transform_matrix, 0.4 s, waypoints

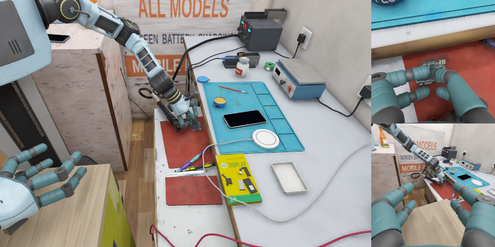R 494 -57 285, -30 93 -21, 93 33 13, 66, tips 19 -41 131, 19 42 131, -19 41 131, -19 -41 131. L 465 441 21, 49 32 -81, 54 -84 -1, 0, tips 1 -1 132, 19 -13 105, -19 -13 106, -19 13 106. Camera 835 -124 637, -43 59 -68, 78 62 4
right matrix: -0.188 0.934 -0.303 0.494 0.154 0.333 0.930 -0.057 0.970 0.128 -0.207 0.285; gripper: 0.066; thumb: 0.019 -0.041 0.131; index: 0.019 0.042 0.131; middle: -0.019 0.041 0.131; ring: -0.019 -0.041 0.131
left matrix: 0.687 0.536 0.491 0.465 0.432 -0.844 0.317 0.441 0.585 -0.006 -0.811 0.021; gripper: 0.000; thumb: 0.001 -0.001 0.132; index: 0.019 -0.013 0.105; middle: -0.019 -0.013 0.106; ring: -0.019 0.013 0.106

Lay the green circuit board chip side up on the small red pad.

right matrix: -0.188 0.935 -0.299 0.494 0.157 0.329 0.931 -0.057 0.970 0.128 -0.209 0.285; index: 0.019 0.041 0.131; ring: -0.019 -0.040 0.131
left matrix: 0.686 0.536 0.493 0.466 0.433 -0.844 0.316 0.442 0.586 -0.004 -0.811 0.015; thumb: 0.001 0.000 0.133; index: 0.019 -0.012 0.105
